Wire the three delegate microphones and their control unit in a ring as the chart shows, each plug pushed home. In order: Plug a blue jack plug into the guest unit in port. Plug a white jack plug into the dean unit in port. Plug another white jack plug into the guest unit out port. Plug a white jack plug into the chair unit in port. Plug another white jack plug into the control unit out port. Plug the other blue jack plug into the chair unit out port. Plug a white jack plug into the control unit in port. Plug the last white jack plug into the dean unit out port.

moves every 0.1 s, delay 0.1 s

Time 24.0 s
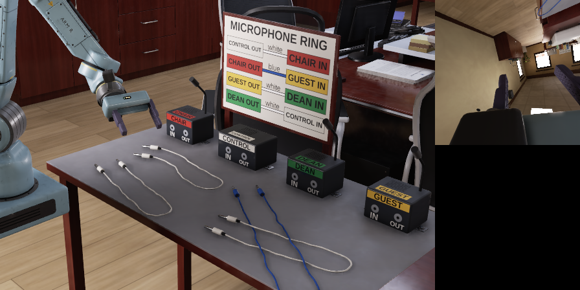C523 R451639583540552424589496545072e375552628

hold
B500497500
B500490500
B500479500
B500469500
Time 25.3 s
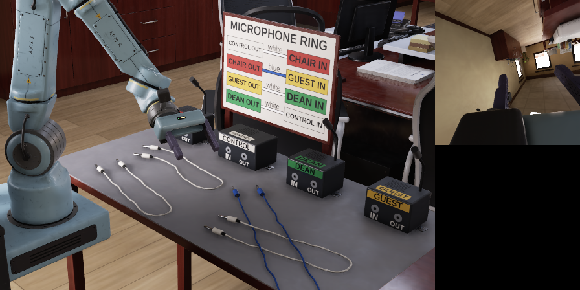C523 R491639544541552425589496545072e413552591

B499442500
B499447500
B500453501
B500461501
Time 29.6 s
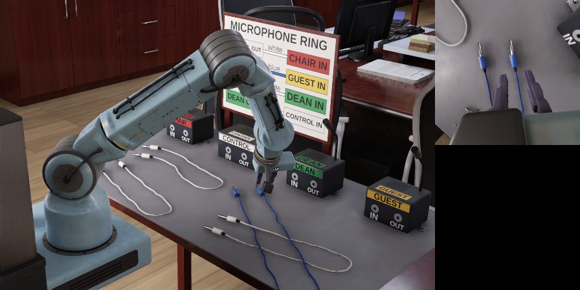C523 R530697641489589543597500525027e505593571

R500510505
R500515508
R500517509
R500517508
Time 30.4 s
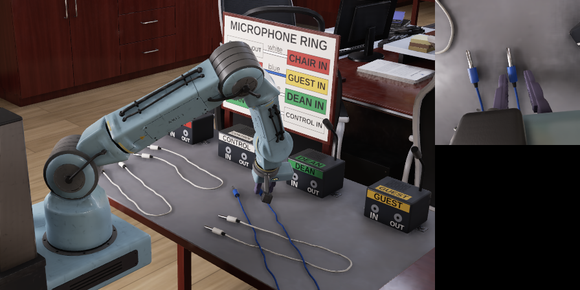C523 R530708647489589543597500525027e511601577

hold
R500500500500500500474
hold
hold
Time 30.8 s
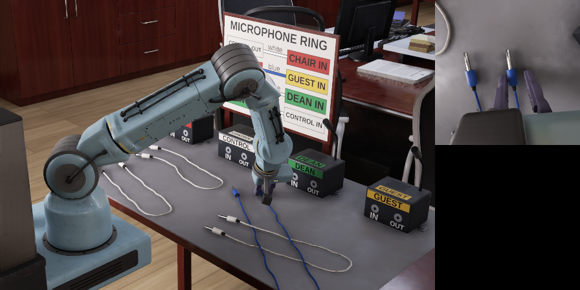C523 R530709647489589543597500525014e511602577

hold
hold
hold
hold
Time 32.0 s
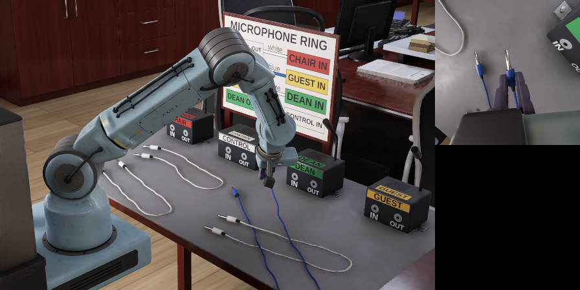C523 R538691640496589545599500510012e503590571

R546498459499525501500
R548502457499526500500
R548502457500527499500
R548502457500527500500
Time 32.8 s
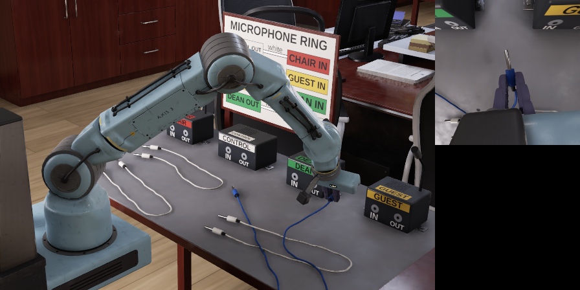C523 R578692605526590535580501440012e507595564

R529520495500510500500
R519520505500505500500
R511515506
R504508505
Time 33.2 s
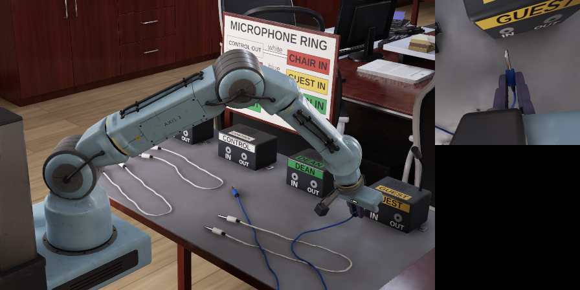C523 R589700603530590531571501429012e513604568

R501503502
hold
hold
hold
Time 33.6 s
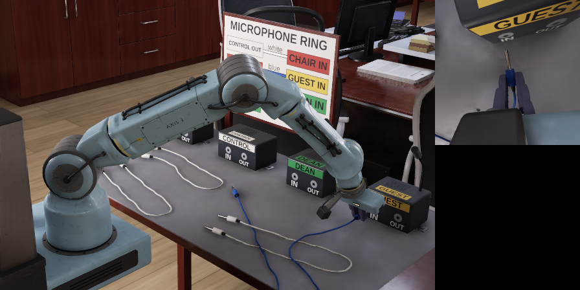C523 R590701604530590531571500429012e513605568

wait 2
R501500501
R503500502
R504500502
R504500502500500499500
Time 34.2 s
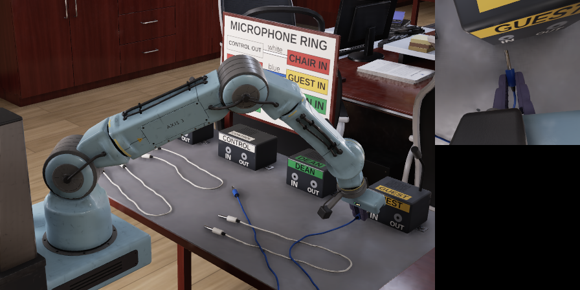C523 R591701604530590531571501429012e513606569

R504500503
R504500503500501500500
R505500503
R505499503
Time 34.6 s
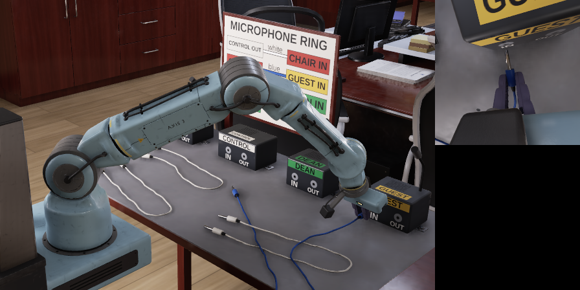C523 R593701606531590531570500429012e514607570

R504499503
R503500504
R504500504
R504500504
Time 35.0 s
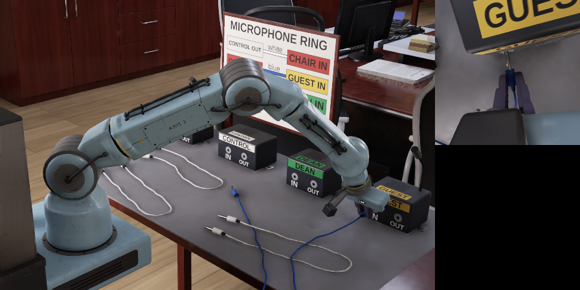C523 R594701607531590531570500429012e515608572

R504500504
R504500504
R503500504
R504500504
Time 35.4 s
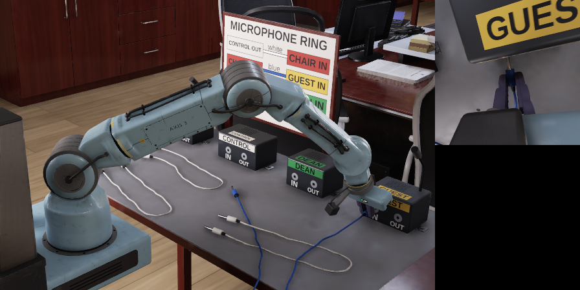C523 R596701609531590531570500429012e515609573

R505500505
R505500505
R504500505
R506500506
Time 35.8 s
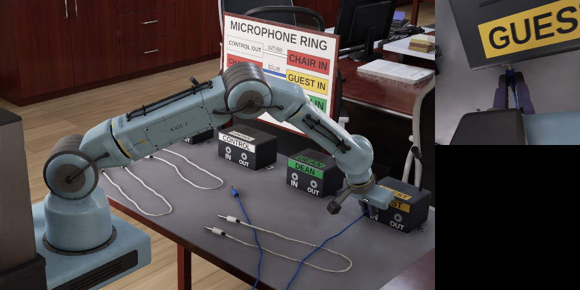C523 R597701610531590530570500429012e516611575

R507500507
R508500508
R509500509
R508500508
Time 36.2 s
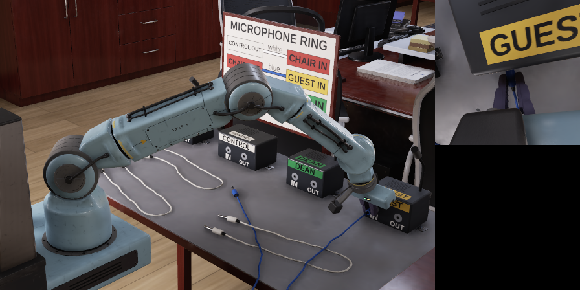C523 R598701611530590530570500429012e516612576

R506500507500500499500
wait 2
R503500503
R501500502
R500500500
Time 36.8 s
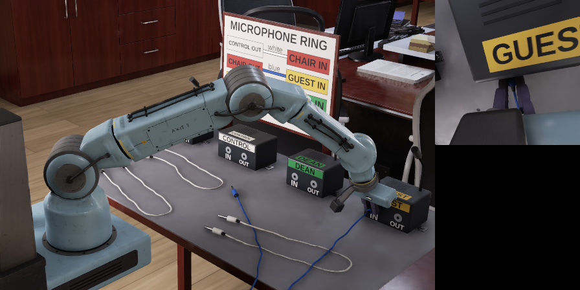C523 R599701612531590530570500429012e516613576

R498500499
hold
hold
hold
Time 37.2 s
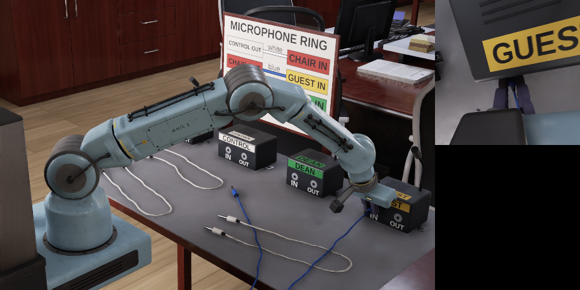C523 R599701612532590530570500429012e516612576

R500500500500500500500
hold
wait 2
R500500500500500500515
hold
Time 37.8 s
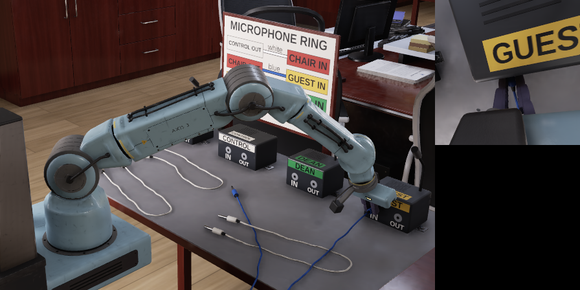C523 R599701612532590531570500429015e516612576

hold
hold
hold
hold
R496493497
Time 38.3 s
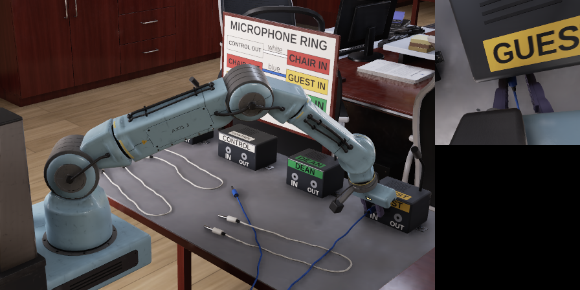C523 R599701612532590531570500429028e516612576

R492485494500499500500
R487475492500498500500
R482470492500496500500
R472473493500488500500
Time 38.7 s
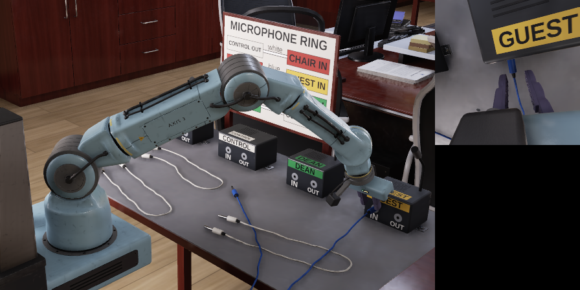C523 R593692609531590532572499431028e511602572

R463482494500480501500
R459492497500475501500
R458498500500472500500
R458501500500471500500
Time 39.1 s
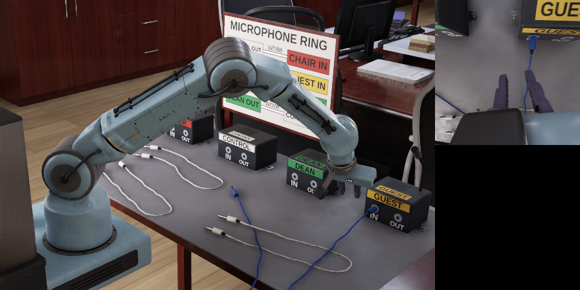C523 R576687607518590540592499460028e506594560

R458502499499471501500
R458502499499472501500
R458502499500472501500
R458501499500471500500
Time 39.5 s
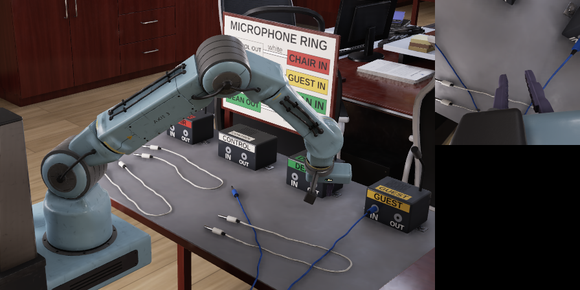C523 R558687606500591542600500501028e502591552

R458501499500471500500
R458502498500472501500
R458502497500472501500
R458501498500471500500
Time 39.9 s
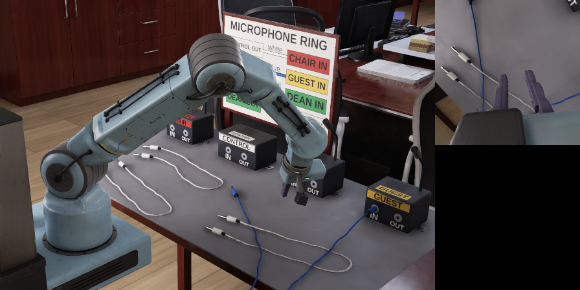C523 R539688606482591538590500543028e500589547

R459501498500471500500
R459502497500472501500
R460503497499473501500
R465511497499476500500
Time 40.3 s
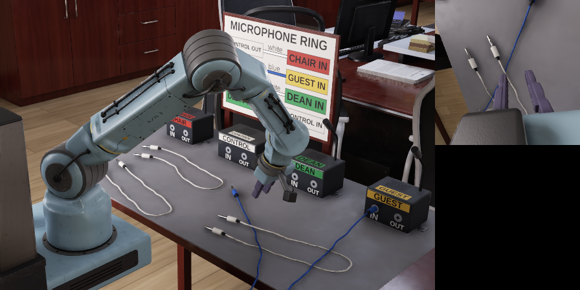C523 R519689604467591525561501580028e497587547

R473519498500481500500
R485521498500489500500
R495517499
R499510500
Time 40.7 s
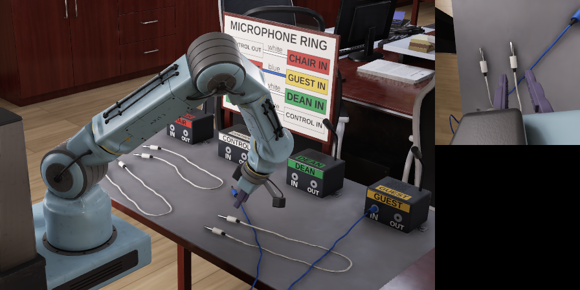C523 R514697604464591520549501587028e501590548

hold
hold
hold
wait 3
R499504501501501500500
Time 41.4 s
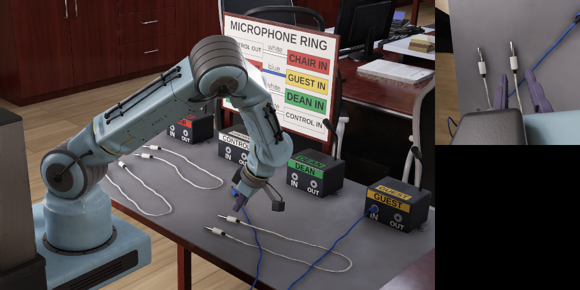C523 R514698604464591520549501587028e501591548

R497509503501502500500
R495514504500503500500
R494517506500503500500
R495516506
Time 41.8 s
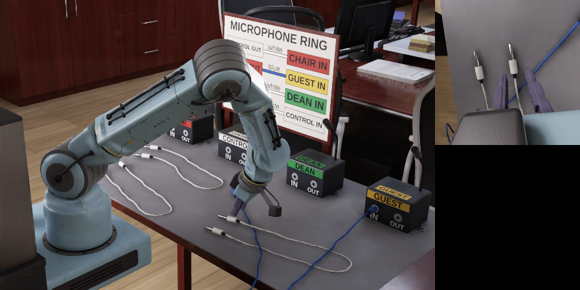C523 R512703605465591522552500585028e504594549

R496514504500502500500
R497511504
R497508503
R498504502
